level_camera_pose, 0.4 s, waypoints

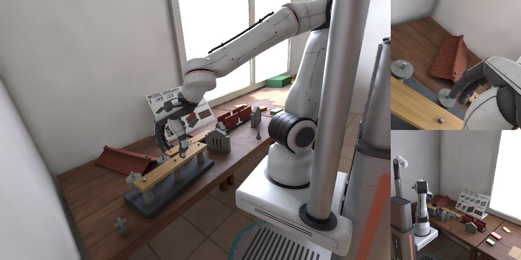R -120 308 595, -4 100 2, -76 -5 65, 65, tips 21 23 177, 34 109 178, 9 109 178, -14 58 91, -31 56 82. Base. Camera 1255, -5 38 92, 99 13 0
R470577399496600502424495565065t500500500i500500500m500500500r500500500l500500500 B500500500

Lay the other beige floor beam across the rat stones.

R473573420497600502426496567064r500499502l501500503
